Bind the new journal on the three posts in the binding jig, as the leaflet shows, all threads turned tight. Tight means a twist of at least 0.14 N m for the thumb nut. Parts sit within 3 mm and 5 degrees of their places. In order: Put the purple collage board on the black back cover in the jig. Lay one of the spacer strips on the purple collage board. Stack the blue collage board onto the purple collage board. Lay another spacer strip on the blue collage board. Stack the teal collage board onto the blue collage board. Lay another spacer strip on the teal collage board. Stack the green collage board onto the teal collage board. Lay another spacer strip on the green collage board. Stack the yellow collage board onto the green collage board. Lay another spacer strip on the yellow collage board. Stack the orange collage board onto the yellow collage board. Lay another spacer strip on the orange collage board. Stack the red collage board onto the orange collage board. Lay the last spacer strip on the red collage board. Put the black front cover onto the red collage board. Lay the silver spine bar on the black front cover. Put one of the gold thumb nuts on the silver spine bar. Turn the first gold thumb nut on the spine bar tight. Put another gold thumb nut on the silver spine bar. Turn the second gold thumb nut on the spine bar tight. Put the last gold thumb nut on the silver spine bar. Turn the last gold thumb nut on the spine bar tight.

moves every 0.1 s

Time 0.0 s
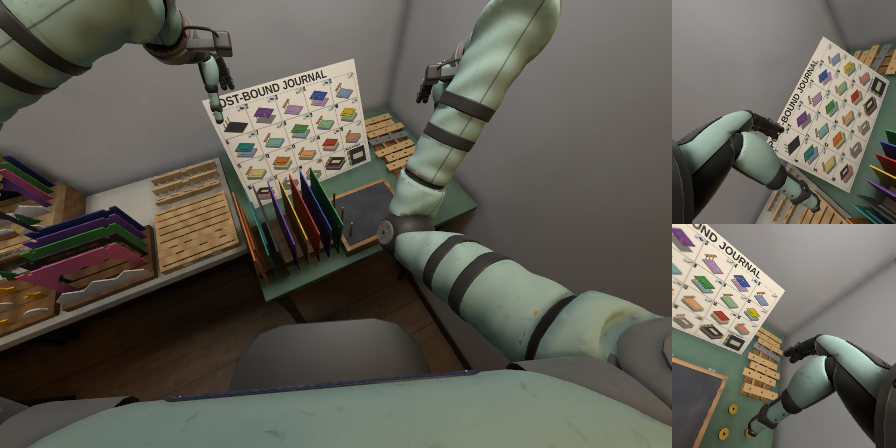C559 R546572356500600500493500600081t513490603i518589604m503590605e530587297 L451563352500600500507500400081t513510603i518411604m503410605e391541291 E496555

R501499499 L501498499
Rt500506501i500494501m500494500 L493493491
Rt500511501i500489501m500488500 L481486480
Rt500511501i500488501m500488500 L472481471
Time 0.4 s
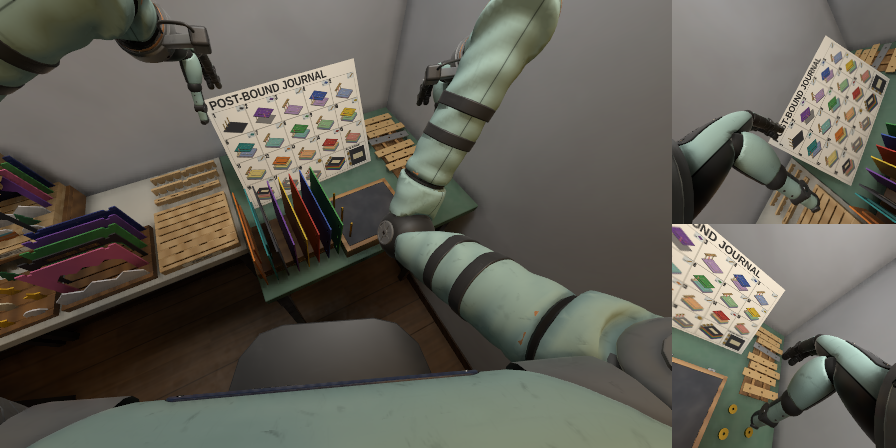C559 R546573356500600500493500600071t513497605i518580606m503582605e530587297 L445560347500600500507500400081t513510603i518411604m503410605e387539286 E496555

Rt500512500i500489500m500488500 L468478466
Rt500511500i500489500m500488500 L467477465
Rt500512500i500489500m500488500 L467477466
Rt500512500i500489500m500488500 L471479470
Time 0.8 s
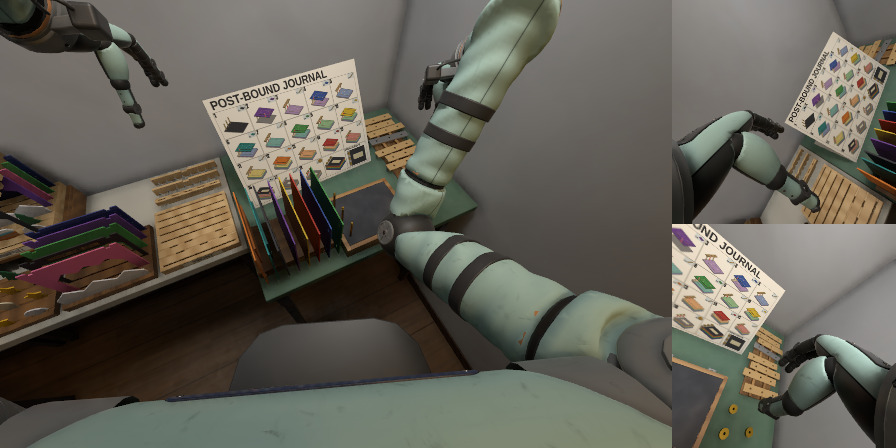C559 R546572356500600500493500600044t513510605i518567606m503567605e530587297 L431551333500600501507501400081t513510603i518411604m503410605e376532270 E496555

Rt500511500i500488500m500488500 L477483475
Rt500510500i500487500m500488500 L486489484
Rt500510500i500494500m500495500 L495494493
Rt500506500i500494500m500494500
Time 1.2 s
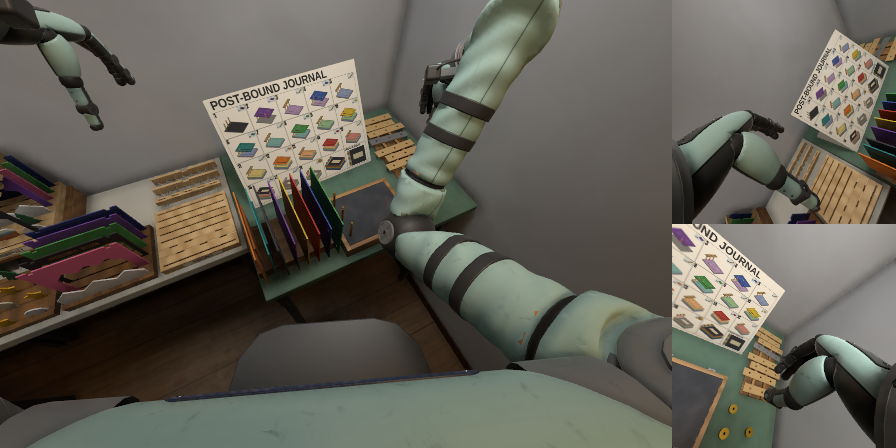C559 R546572357500600500493500600021t513522605i518555606m503556605e530587297 L425547328500600500507500400081t513510603i518411604m503410605e372528260 E496555

Rt500504500
Rt500501499i500497499m500499499
R501498498t501512496i500491497m500496498
Rt500502500i500499500m500499500
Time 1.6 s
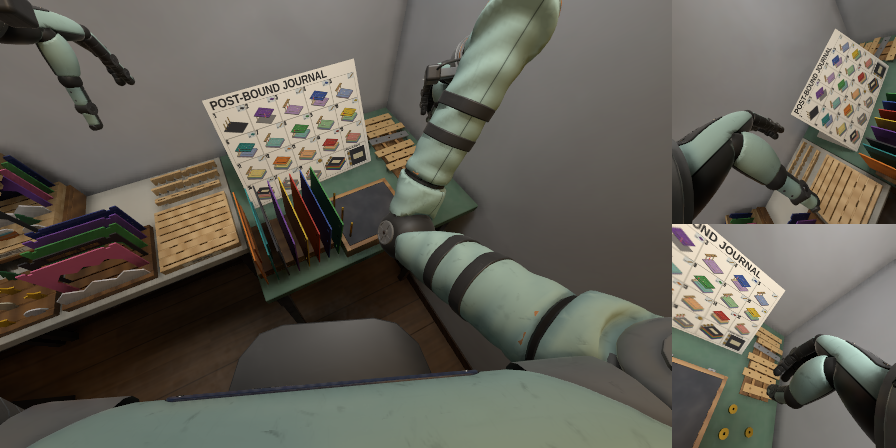C559 R546572356500600500493500600009t513529603i518549604m503552604e530587297 L425547328500600500507500400081t513510603i518411604m503410605e372528260 E496555

Ri500502501 L502497497
Ri500504501
hold
hold
L501498499 B501501503
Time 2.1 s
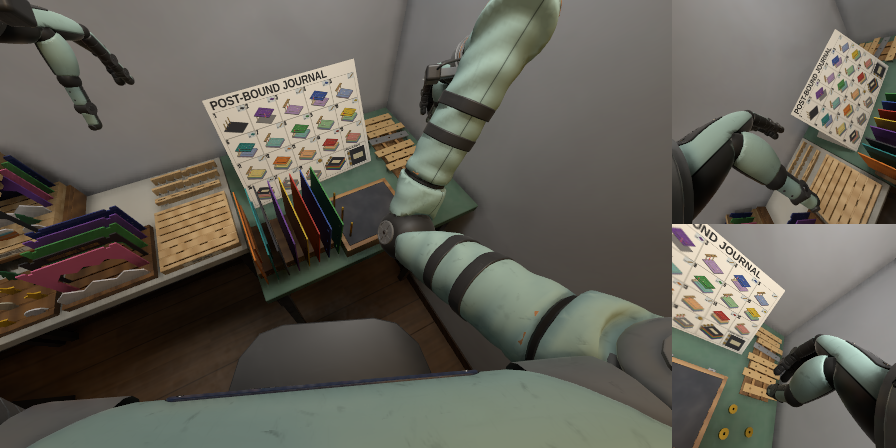C559 R546572356500600500493500600013t513527605i518552605m503552605e530587297 L425547327500600500507500400081t513510603i518411604m503410605e372528260 E496555

B504503513
B508507528
B512511544
B515514556
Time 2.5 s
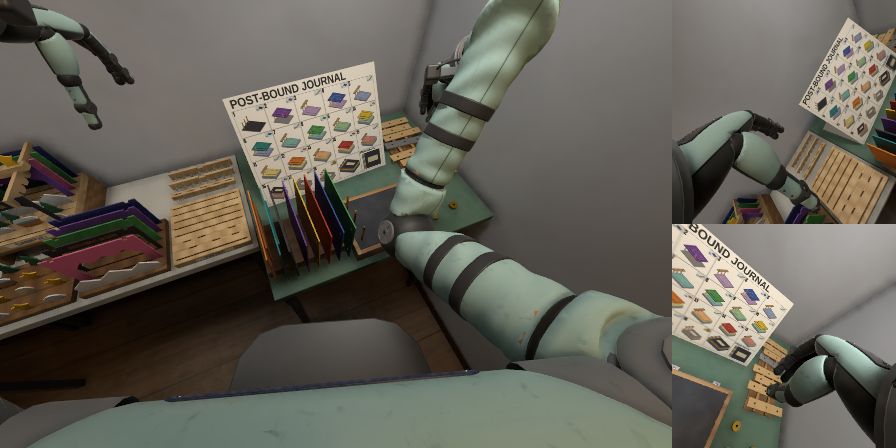C559 R545572357500600500493500600013t513526605i518552605m503552605e529588298 L425546328500600500507500400081t513510603i518411604m503410605e371528261 E496555

B517516563
B517517566
B517517564
B515515557
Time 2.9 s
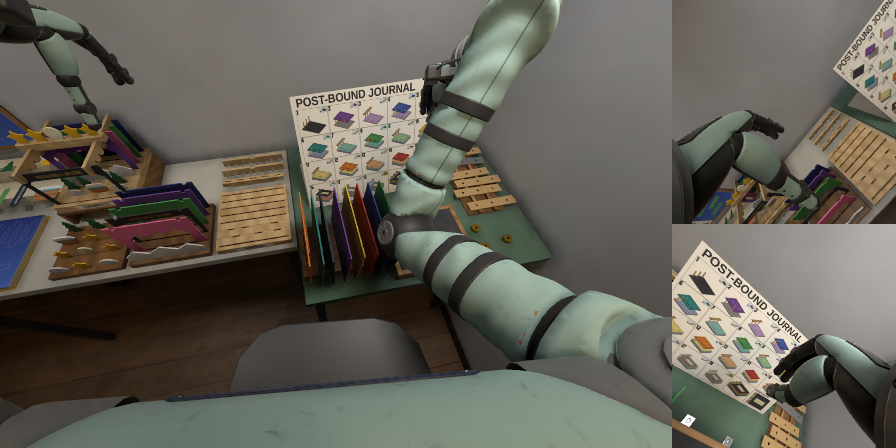C559 R546573356500600500493500600013t513526605i518552605m503552605e530587296 L425547327500600500507500400081t513510603i518411604m503410605e372527259 E496555

B512512545
B508508530
B504503514
hold
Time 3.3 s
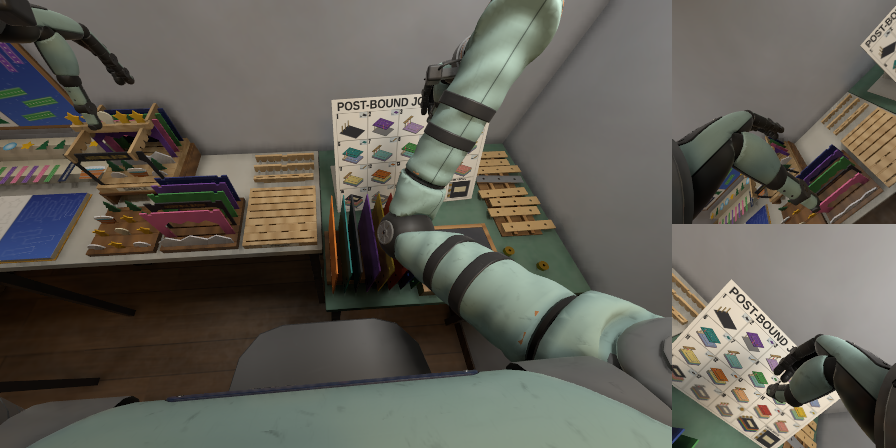C559 R546572356501600500493500600013t513526605i518552605m503552605e531587297 L426547327501600500507500400081t513510603i518411604m503410605e373527259 E496555

hold
hold
hold
hold
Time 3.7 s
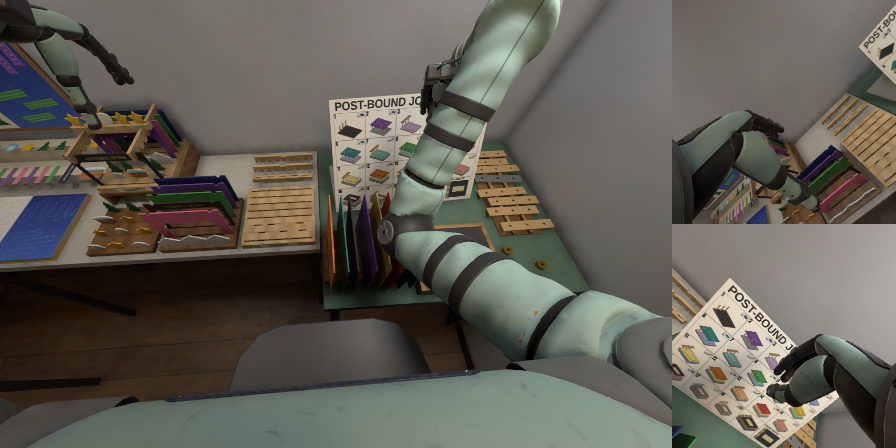C559 R546572356500600500493500600013t513526605i518552605m503552605e529587297 L425547327500600500507500400081t513510603i518411604m503410605e371528260 E496555

hold
hold
hold
hold
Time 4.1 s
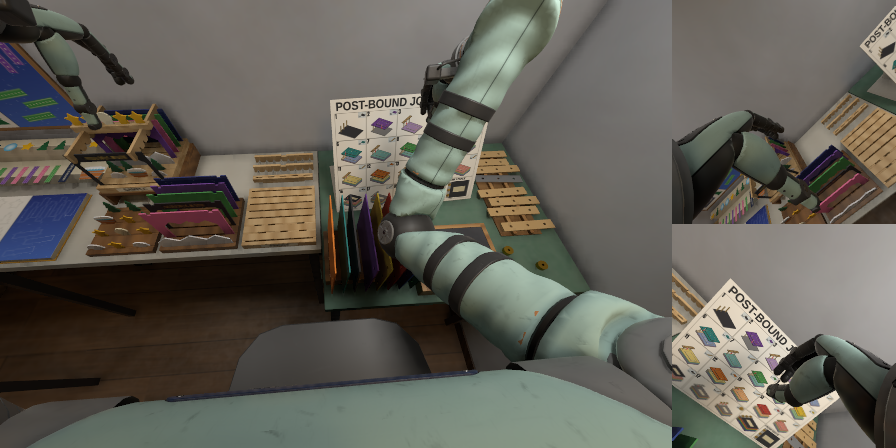C559 R546572356500600500493500600013t513526605i518552605m503552605e530587297 L425547327500600500507500400081t513510603i518411604m503410605e372527260 E496555

E499499
E484491
E456474
E422455
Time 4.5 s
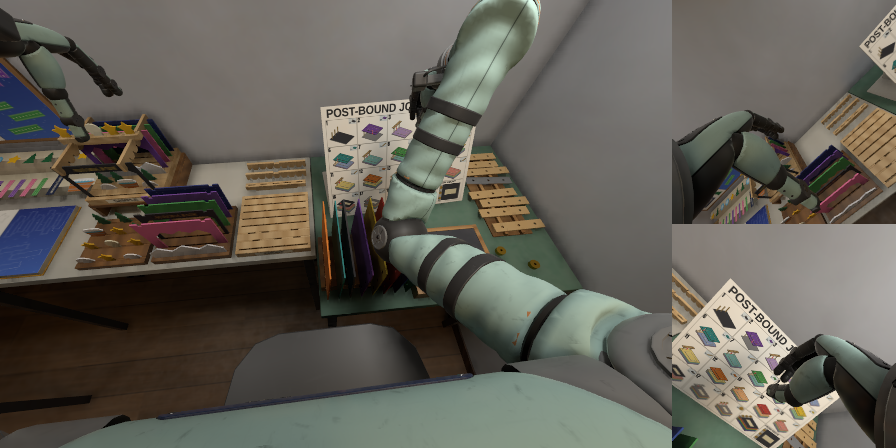C557 R538573359500600500487500599013t513526605i518552605m503552605e526588298 L419548322500600500513500401081t513510603i518411604m503410605e370528251 E492553

E396439
E385433
E392437
E417451
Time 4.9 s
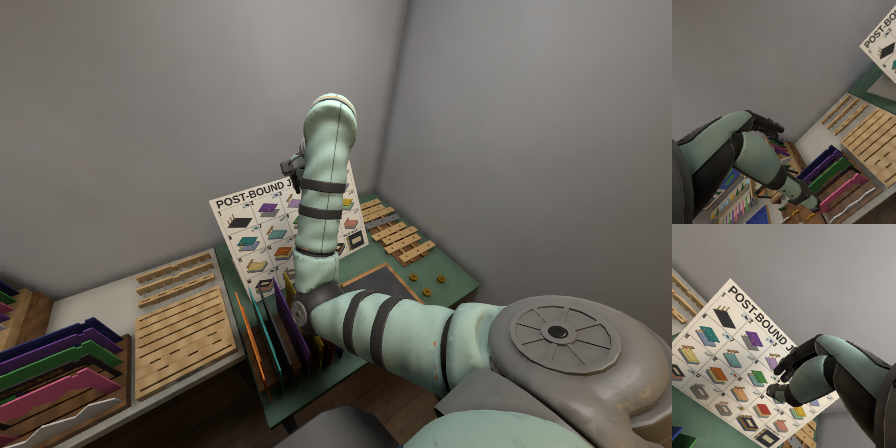C541 R477579359500600500444500583013t513526605i518552605m503552605e493594299 L388553273500600500556500417081t513510603i518411604m503410605e375534188 E466537

E451471
hold
hold
hold
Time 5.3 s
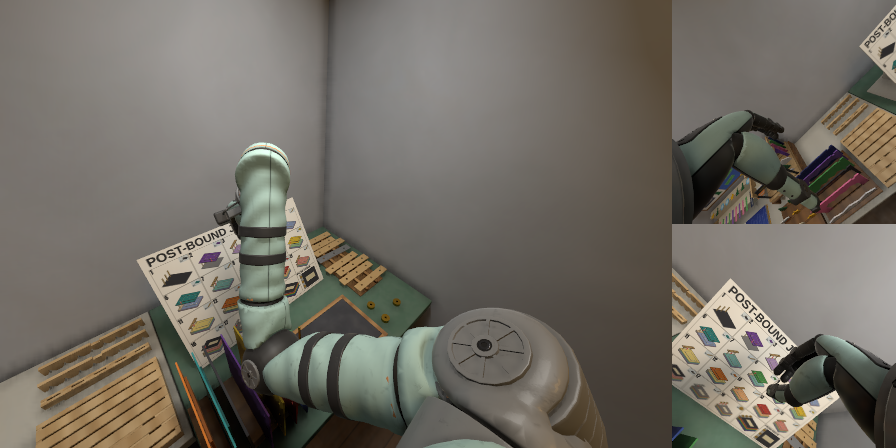C534 R455581352500600500431500572013t513526605i518552605m503552605e481596296 L382556252500600500569500428081t513510603i518411604m503410605e384536166 E456532

hold
hold
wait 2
R501497501501501500500
R501493502502504501500
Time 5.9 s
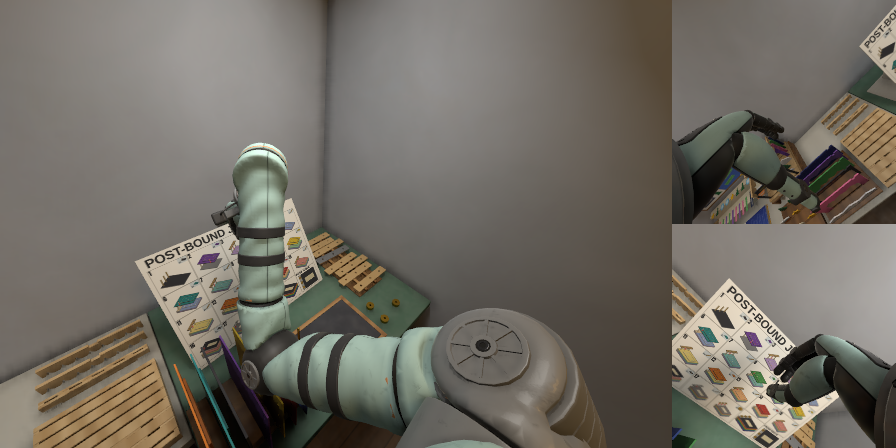C534 R455580352500600501432499573013t513526605i518552605m503552605e481596297 L382556252500600500569500428081t513510603i518411604m503410605e384536166 E456532

R501488503503508503500
R500483504505511504500
R498478506507514506500
R497473506509517508500
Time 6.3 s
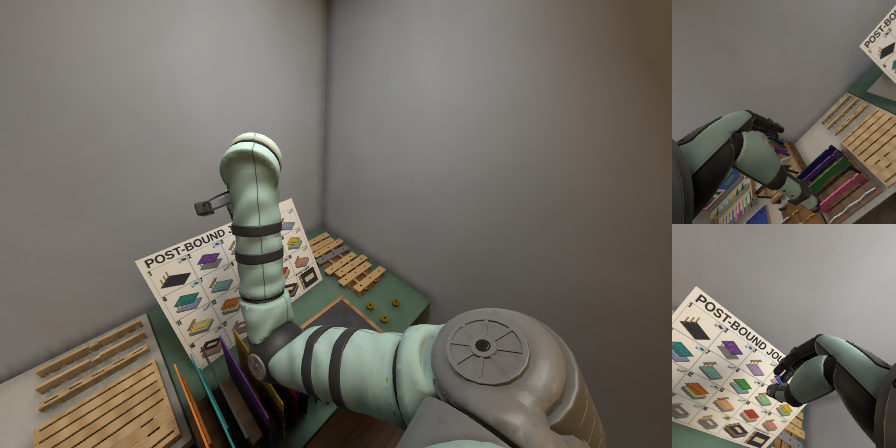C534 R453573355494599510447488584013t513526605i518552605m503552605e483596300 L382556252500600500569500428081t513510603i518411604m503410605e384536166 E456532

R496469506511519510500e510499520
R494466505514520513500e513499523
R492463504518520516500e515499524
R490461501521519520500e517498525
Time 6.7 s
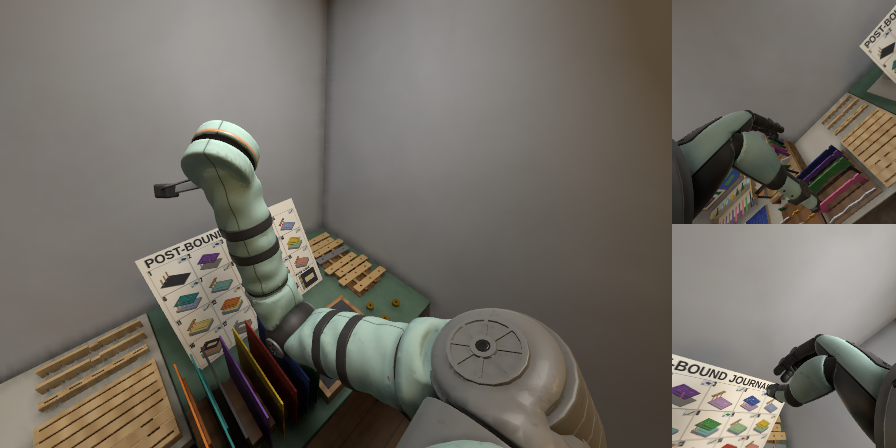C534 R449557357481591537480459589013t513526605i518552605m503552605e487595309 L382556252500600500569500428081t513510603i518411604m503410605e384536166 E456532

R487460497525516523500e520498526
R484461491529511525500e523497527
R478465485531502526500e527497529
R469478483528489520500
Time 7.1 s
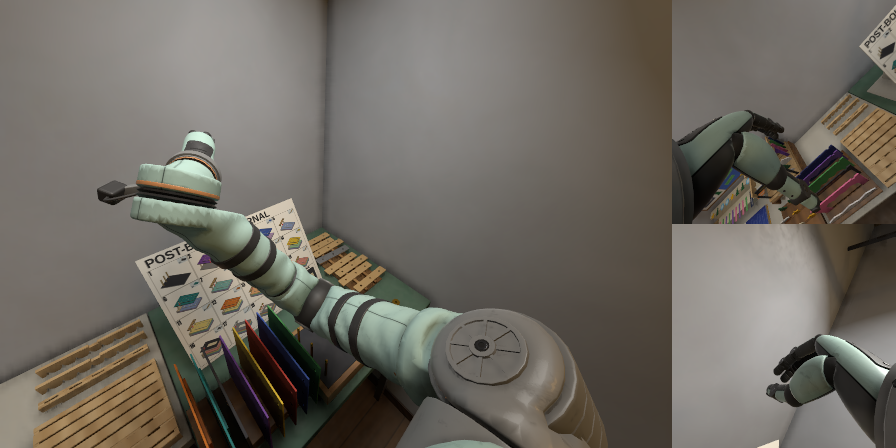C534 R439540354459556572510424564013t513526605i518552605m503552605e496593320 L382556252500600500569500428081t513510603i518411604m503410605e384536166 E456531

R463495485520476509500e532500525
R463507488513468500500e532502520
R467512487509465496500e532502517
R474513482508464496500e533501515
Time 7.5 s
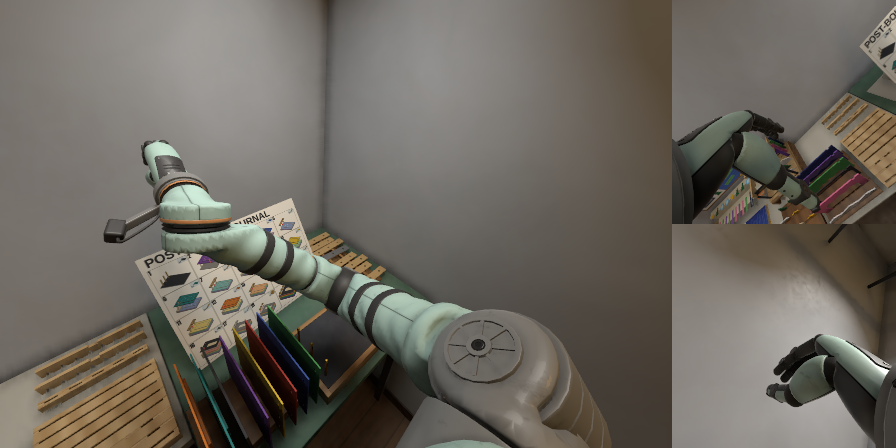C534 R422543347429543555484413547013t513526605i518552605m503552605e509594329 L382555252500600500569500428081t513510603i518411604m503410605e384536166 E456532

R481512476509464498500e534501514
R489510472509464500500e534499514
R496507469508465503500e534497513
R500502462510465506500e529492512
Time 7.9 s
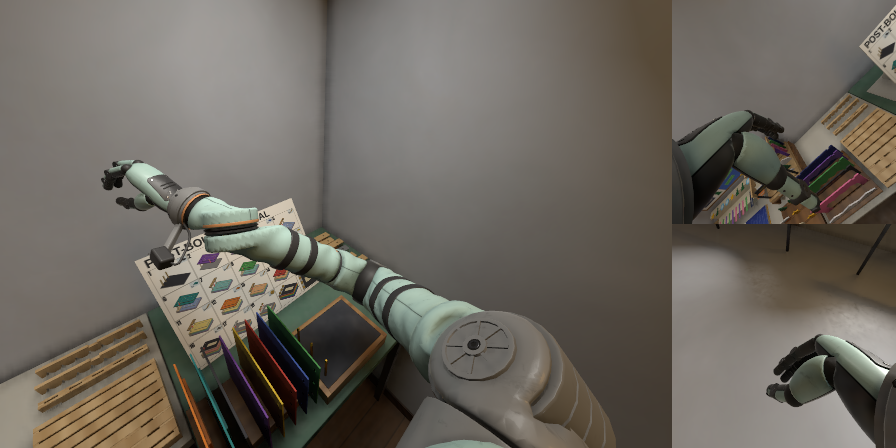C534 R416548333409537518467408522013t513526605i518552605m503552605e523594334 L382555252500600500569500428081t513510603i518411604m503410605e384536166 E456532

R500499450514465508500e520484513
R498501436519464508500e509475515
R498511427523462505500
R505524426525461501500
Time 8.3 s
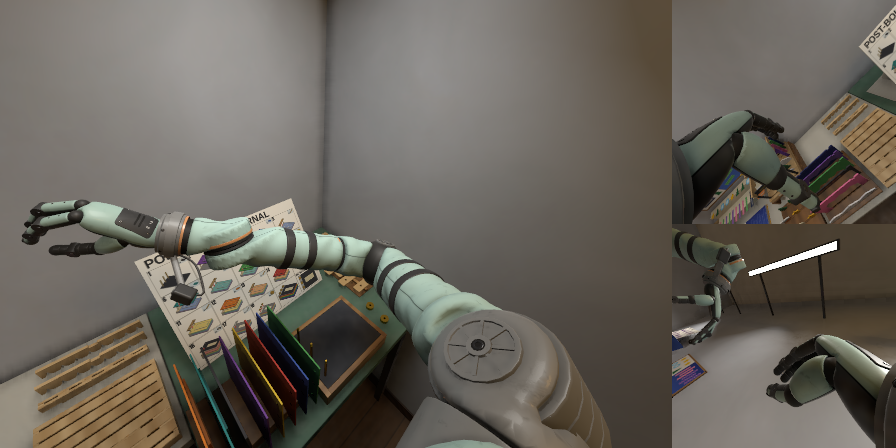C534 R415552303407530478475406476013t513526605i518552605m503552605e527584340 L382556252500600500569500428081t513510603i518411604m503410605e384536166 E456532

R517534433524459495500e494453515
R527536447522460486500e493442514
R531530467519467478500e493432511
R530519486516477474500e496430506
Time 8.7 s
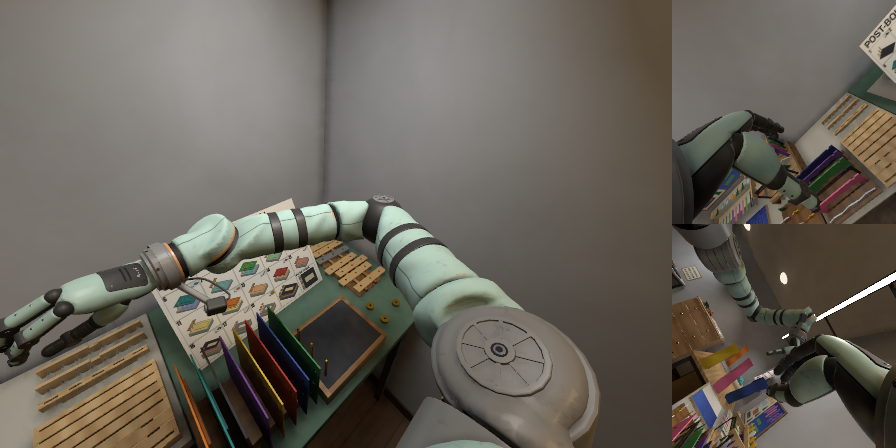C534 R427568283438559449478424439013t513526605i518552605m503552605e525562346 L382556252500600500569500428081t513510603i518411604m503410605e384536166 E456532

R529512501515485473500
R529507511514492473500
R529502518513497473500
R529498522511500475500
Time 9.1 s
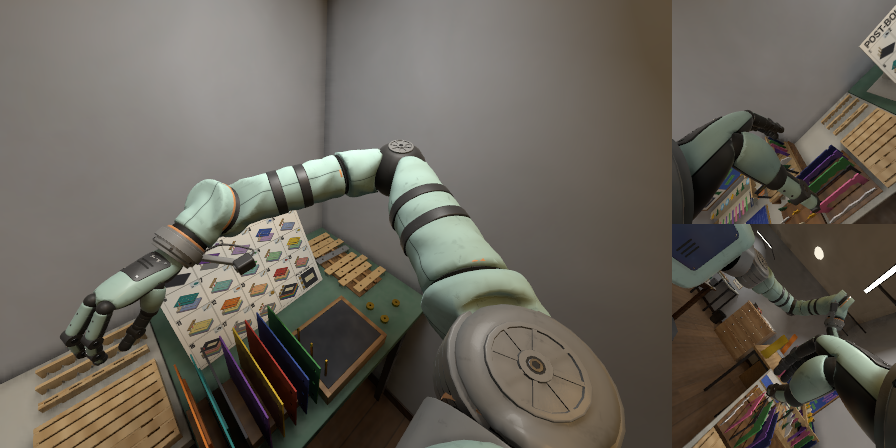C534 R440572289472586458459450424013t513526605i518552605m503552605e528536345 L382556252500600500569500428081t513510603i518411604m503410605e384536166 E456532

R527495524510503477500e510458489
R525492523509505480500e511462488
R524490521507506482500e513467488
R522489519506506484500
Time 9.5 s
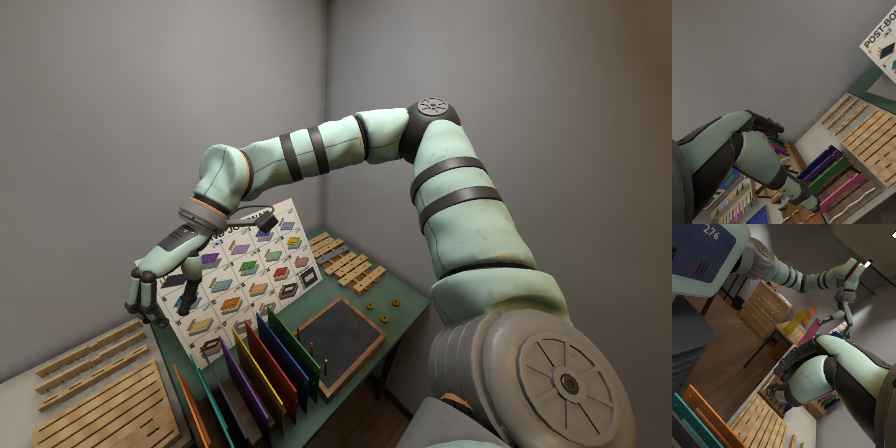C534 R452570299496595469441473424013t513526605i518552605m503552605e535520340 L382555252500600500569500428081t513510603i518411604m503410605e384536166 E456532

R519489516505506487500
R515490512504505490500
R512492509503504493500e506487493
R509494507502503495500
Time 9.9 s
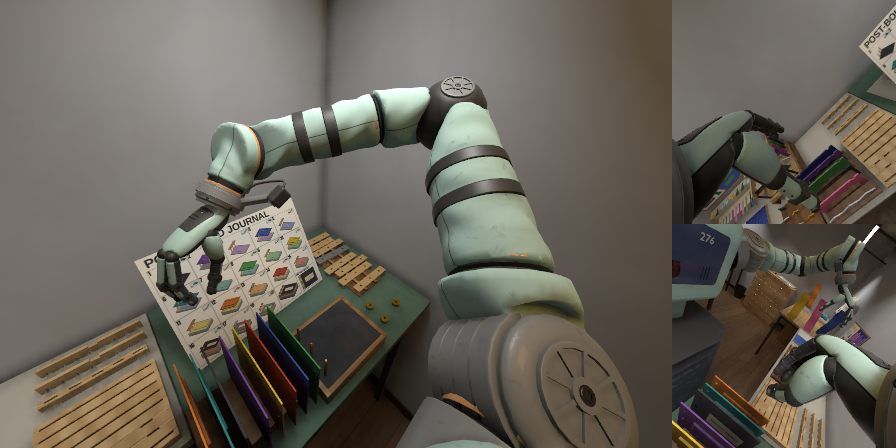C534 R458567305507596474433485428013t513526605i518552605m503552605e539514337 L382555252500600500569500428081t513510603i518411604m503410605e384536166 E456532

R506495503501502497500
hold
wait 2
R501499500
hold
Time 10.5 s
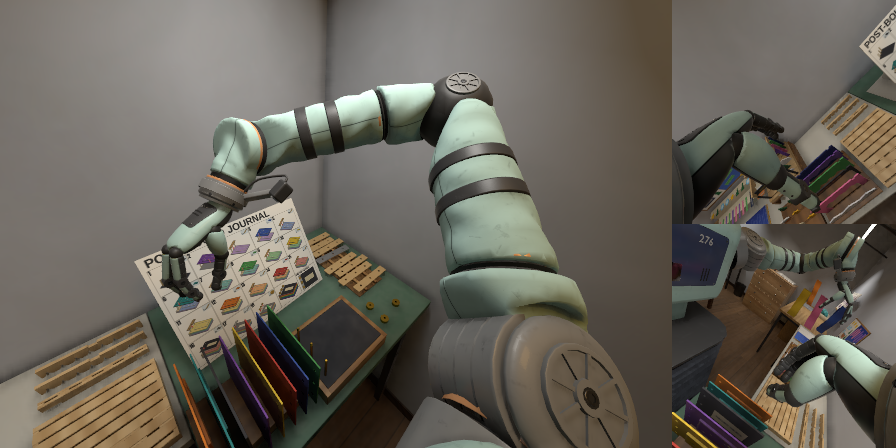C534 R459566305508596474431487428013t513526605i518552605m503552605e540512336 L382555252500600500569500428081t513510603i518411604m503410605e384536166 E456532

R501502500 L501502500
R501507500e498513504 L501507500e500505500
R500513500500500499500e499523507 L500513500e500509500
R500518500e499529508 L500518500e499516501
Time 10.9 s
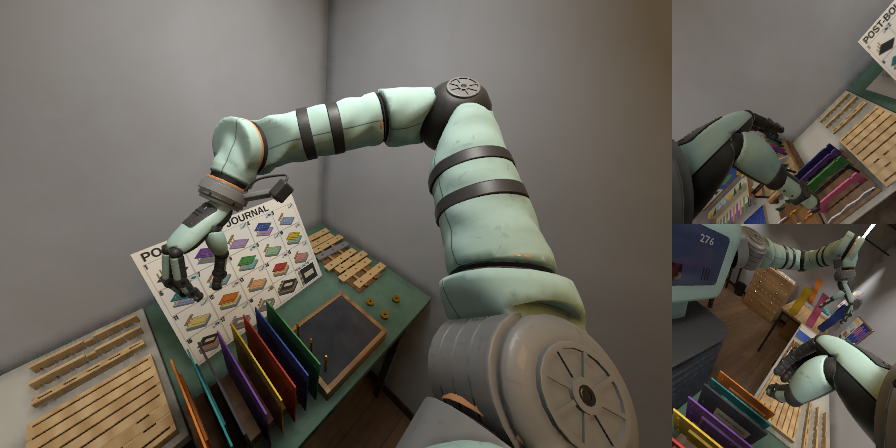C535 R460567304509596474431487428013t513526605i518552605m503552605e541513337 L383556251500600500569500428081t513510603i518411604m503410605e385534164 E456531

R500522500e500531509 L500521501500500500500e498519500
R501527500e499533510 L501526500e498521500
R501523500e499529508 L501523499e498520500
R501520499e499528507 L501521499500500499500e497520501
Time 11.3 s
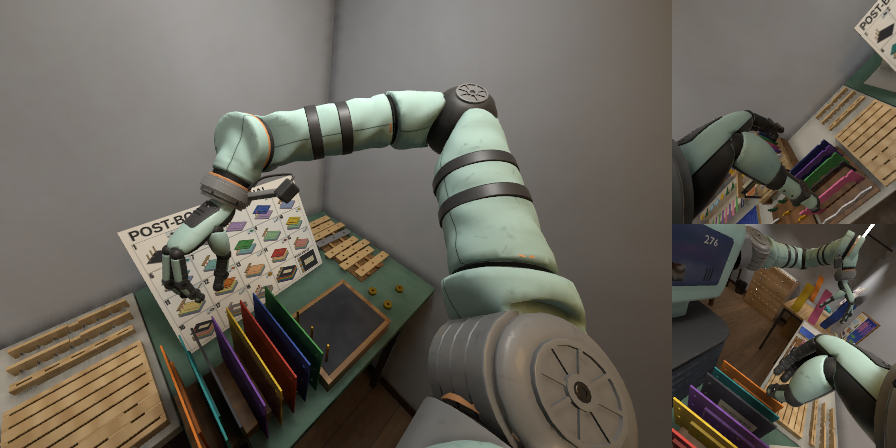C536 R463567301509596474431487429013t513526605i518552605m503552605e545516336 L386557248501600500569499428081t513510603i518411604m503410605e388532160 E456531

R501520499e499528508 L501520499e497520502
R501516499e499525507 L501516499e497518503
R501515499e499522506 L501515500e497517503
R501516499499500500500e498523506 L501516500e497517503
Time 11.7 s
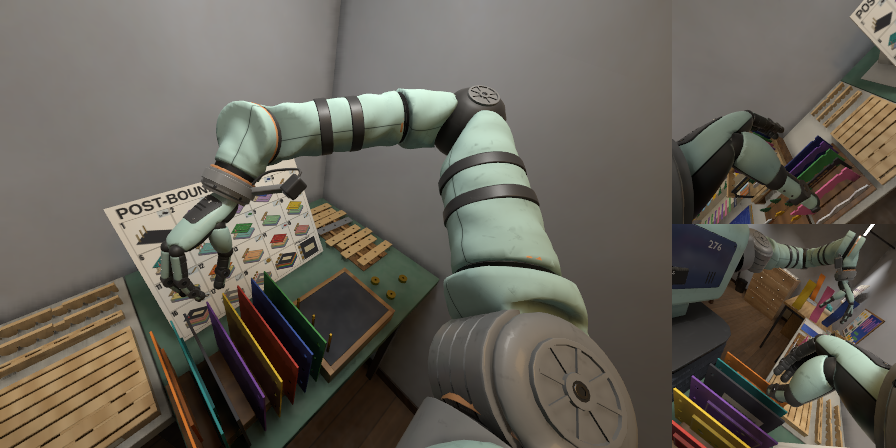C538 R467567297509596474431487429013t513526605i518552605m503552605e549517336 L389556245501600500569499428081t513510603i518411604m503410605e390530157 E456531

R501516499e498524506 L501516499e497518502
R501518500e498526507 L501517499e497519502
R501517500e498526507 L501517499e497519503
R501516499e498525507 L501516499e497519503
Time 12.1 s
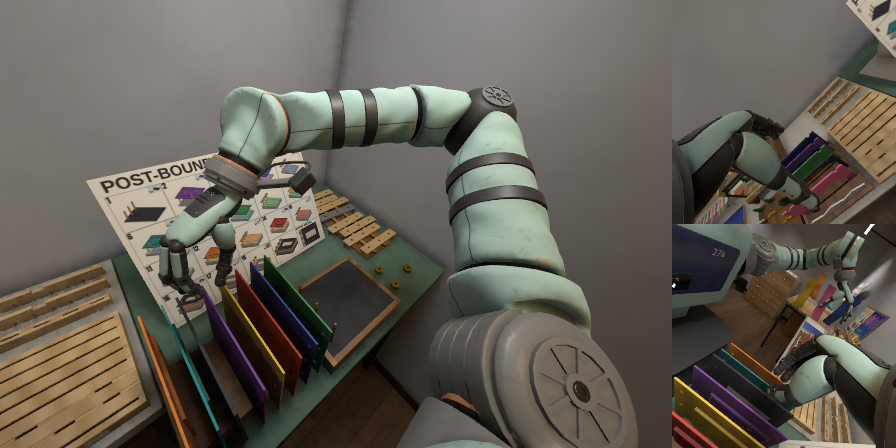C540 R471565293509596474430487429013t513526605i518552605m503552605e553518334 L393554241501600500569499427081t513510603i518411604m503410605e393528153 E456532

R501516499e498525507 L501516499e497518503
R502515499e498524507 L501514499e498518503
R502515499e498527507 L501515499e497520504
R501518499e497531509 L501518499e496522503
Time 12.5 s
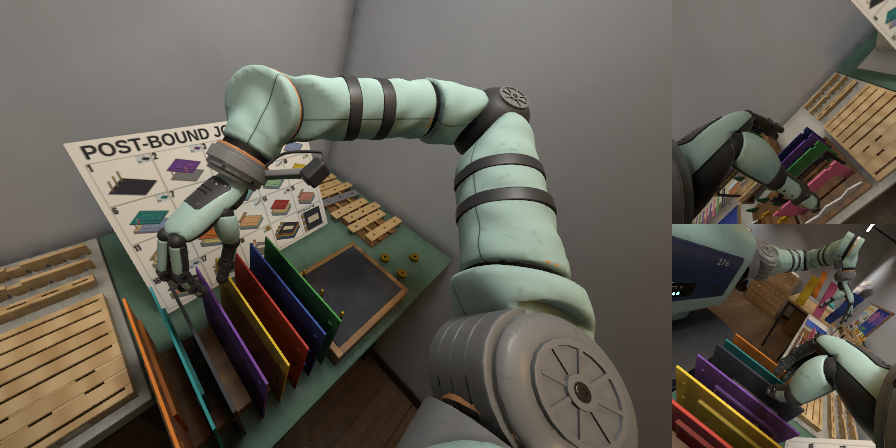C541 R476561289509596474430487430013t513526605i518552605m503552605e558518332 L397551237501600500568499427081t513510603i518411604m503410605e396525150 E456532

R501515500e497527508 L502515499e497519503
R502512499500500500500e498525507 L502512499e498518503
R502511497e497529508 L502510498500500501500e496522505
R502506498501500500500e497525507 L502505498e496517504
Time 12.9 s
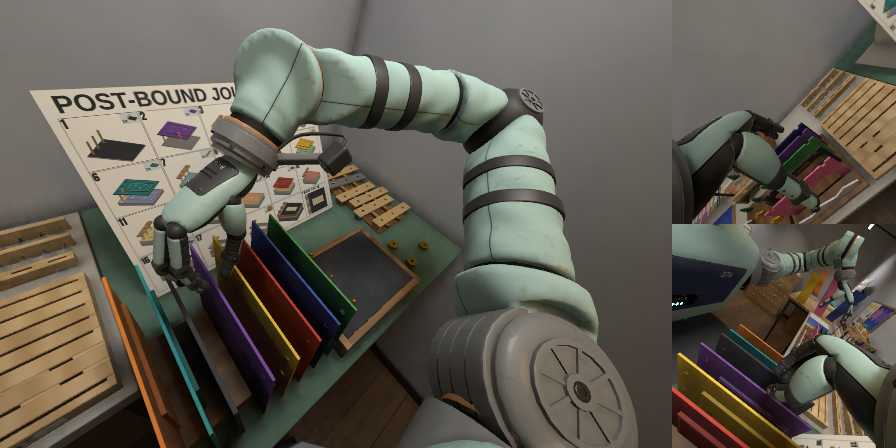C543 R481556284508596474429487430013t513526605i518552605m503552605e563519330 L402545232500600500568500426081t513510603i518411604m503410605e399522146 E456532

R502500499e498514504 L502500498e497508503
R502497498500500501500 L502497498
hold
hold
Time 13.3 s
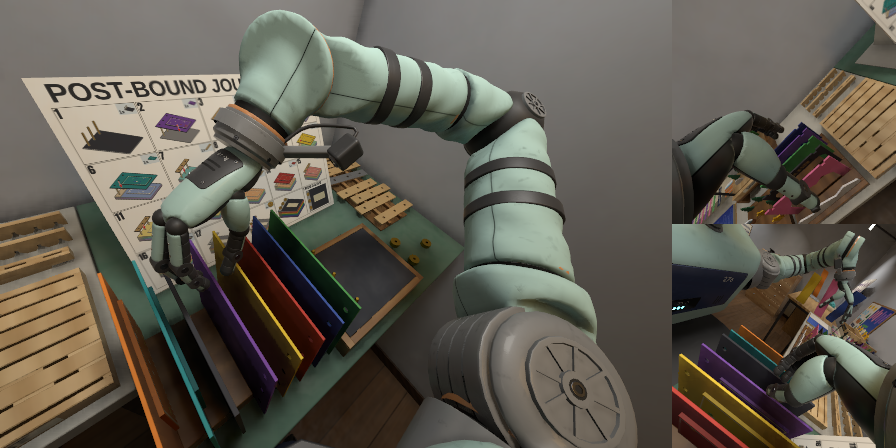C543 R482554283507596475429487430013t513526605i518552605m503552605e563521330 L403543232500600500568500426081t513510603i518411604m503410605e399523146 E456532

hold
R500504503500499499500
R501508504
R501511502
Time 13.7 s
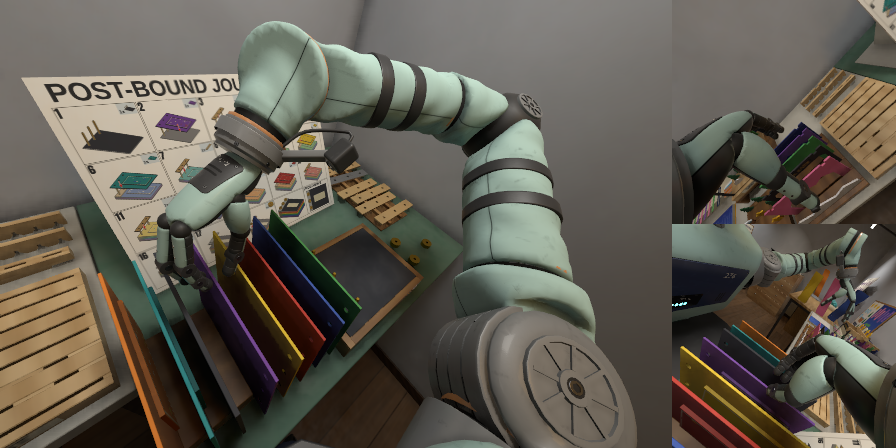C543 R482557284508596475430488430013t513526605i518552605m503552605e563522330 L403544232500600500568499426081t513510603i518411604m503410605e399523146 E456532

R501513500500500499500
R500514499501500498500
R500513498503500497500
R500512498504500497500
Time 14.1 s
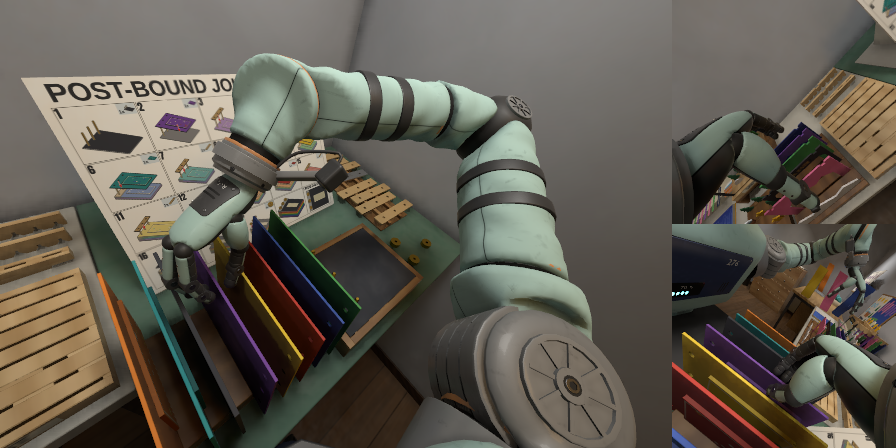C543 R482563284512597477429492430013t513526605i518552605m503552605e562523331 L403544232500600500568499426081t513510603i518411604m503410605e399523146 E456532

R500510499503500497500
R500505499502500498500
hold
hold
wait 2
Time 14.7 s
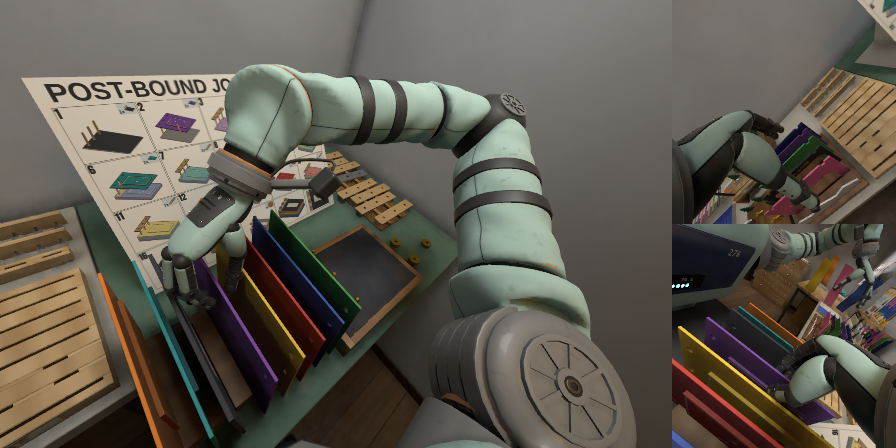C543 R481565284514597479429495429013t513526605i518552605m503552605e560523332 L403544232500600500568499426081t513510603i518411604m503410605e399523146 E456532

hold
R502498499
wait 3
Rt500506500i500496500m500495500
hold
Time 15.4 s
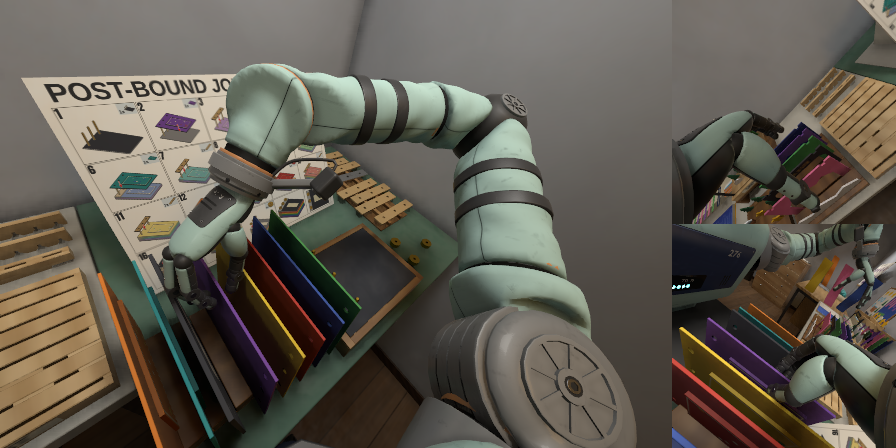C543 R482565284514597479429495429011t513527605i518551605m503551605e560523332 L403544232500600500568499426081t513510603i518411604m503410605e399523146 E456532

Rt500506500i500495500m500495500
Rt500505500i500495500m500495500
Rt500505500i500495500m500495500
Rt500502500i500495500m500495500
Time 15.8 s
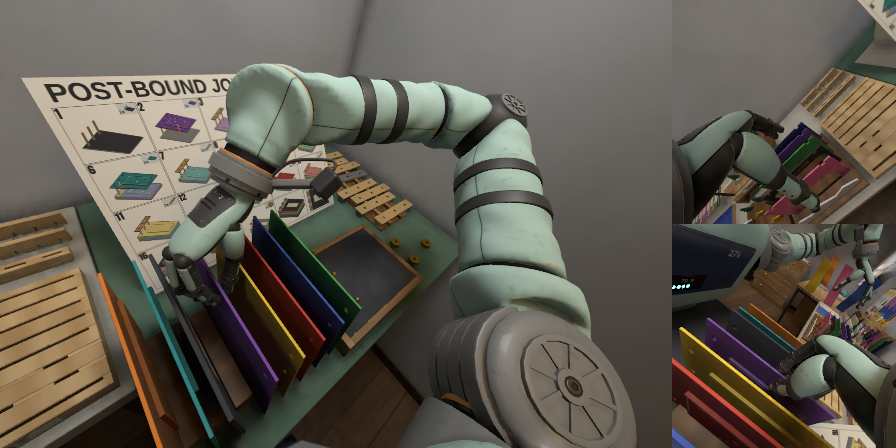C543 R482565284514597479429495429001t513533605i518546606m503546606e560523332 L403544232500600500568499426081t513510603i518411604m503410605e399523146 E456532

Rt500506498i500497499m500498499
Rt502516493i499492496m500496497
Rt503525488i499487493m501494495
Rt503525487i499486492m501492495
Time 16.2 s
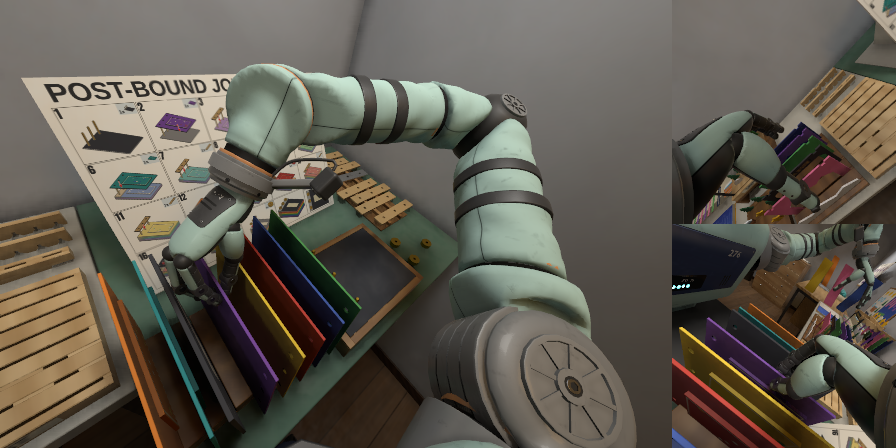C543 R482565284514597479429495429000t513535604i519545605m503545605e560523332 L403544232500600500568499426081t513510603i518411604m503410605e399523146 E456532

Rt503524488i498485492m501491495
Ri495485493
hold
hold
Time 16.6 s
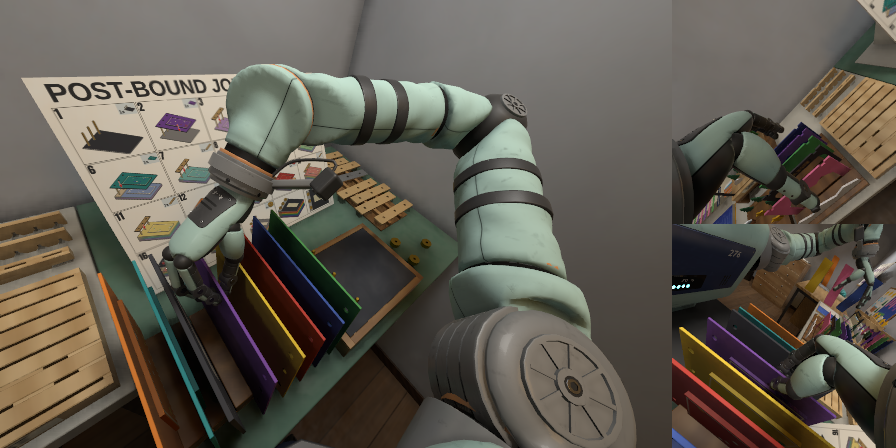C543 R482565284514597479429495429000t513535604i518545605m505545605e560523332 L403544232500600500568499426081t513510603i518411604m503410605e399523146 E456532

Rt504523489
Ri499487494
hold
Rt503523489m499492496
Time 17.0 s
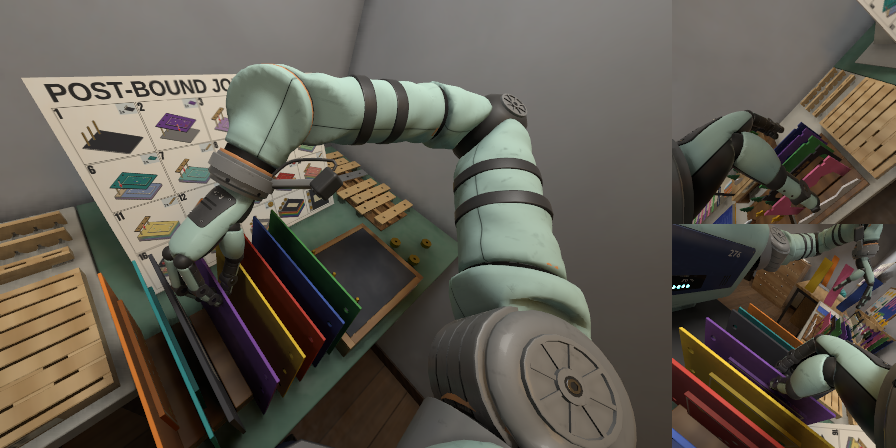C543 R482565284514597479429495429000t514535604i521545605m505545605e560523332 L403544232500600500568499426081t513510603i518411604m503410605e399523146 E456532

Rt502524489i496487494
Rt501524488
hold
hold
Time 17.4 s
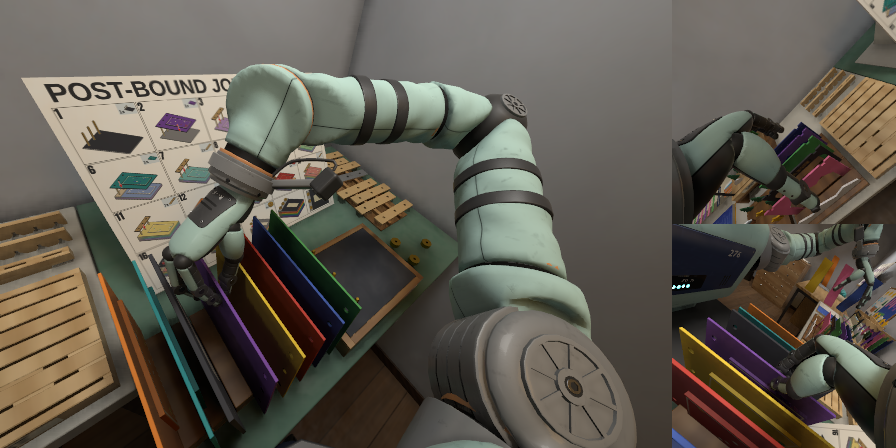C543 R482565284514597479429495429000t513535604i518545605m503545605e560523332 L403544232500600500568499426081t513510603i518411604m503410605e399523146 E456532

hold
R501485500
R501470500
R502458500
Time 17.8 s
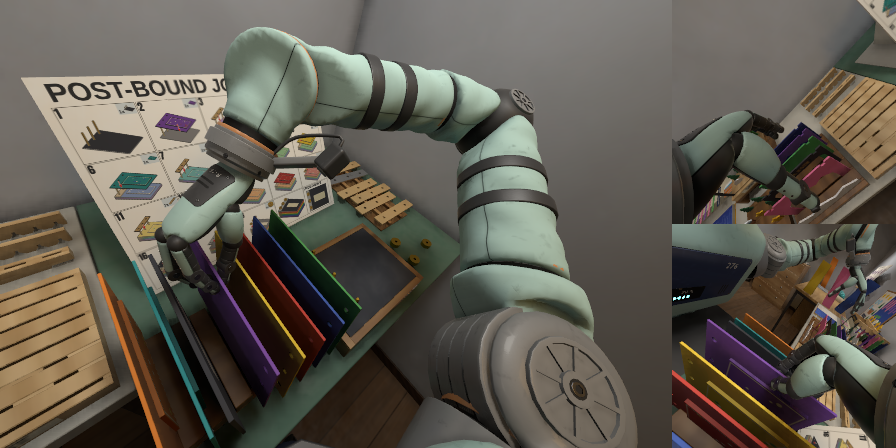C543 R482557284514597479429495429000t513535604i518545605m503545605e560521331 L403544232500600500568499426081t513510603i518411604m503410605e399523146 E456532

R502450501
R502447501
R502447500
R502447501500502498500e491481493
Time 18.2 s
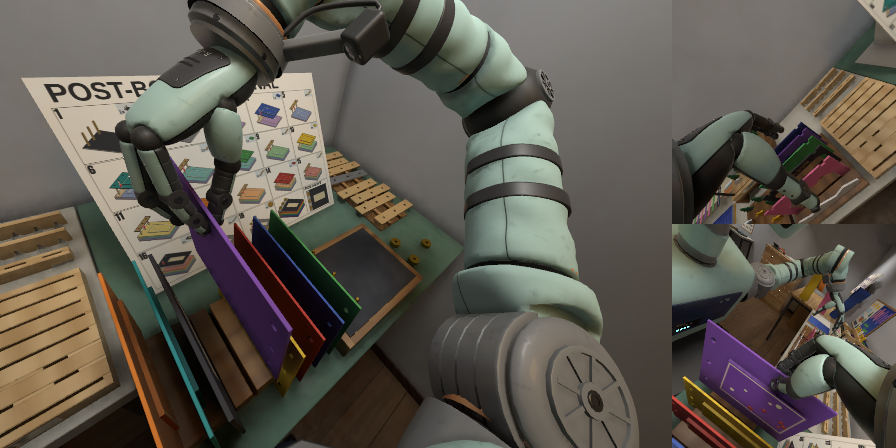C543 R482534285514597480429496430000t513535604i518545605m503545605e559515329 L403544232500600500568499426081t513510603i518411604m503410605e399523146 E456532

R503447503499504495500e489478491
R504447505499505493500e487479491
R506450509499507491500
R509458514499509488500
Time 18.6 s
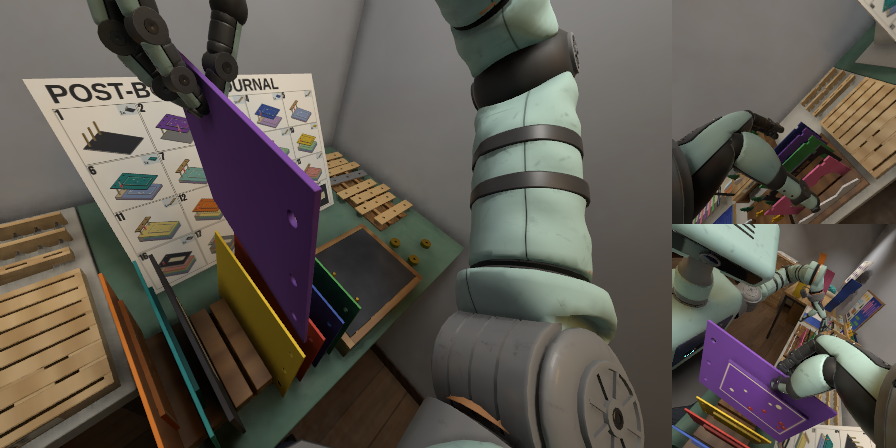C543 R484512288524594476423503437000t513535604i518545605m503545605e555506325 L403544232500600500568499426081t513510603i518411604m503410605e399523146 E456532

R512468518500510486500
R514482521500511485500
R515495522499511485500
R516504523499511486500
